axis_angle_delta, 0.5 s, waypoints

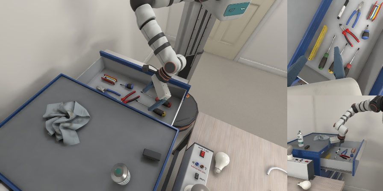R 244 -453 179, -9 -58 -81, -100 7 6, 96. Camera 636 -606 739, -54 20 -82, 30 95 3

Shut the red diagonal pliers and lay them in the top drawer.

position: 0.7 -0.1 0.6; rotation: -0.21 0.61 0.76 0.1
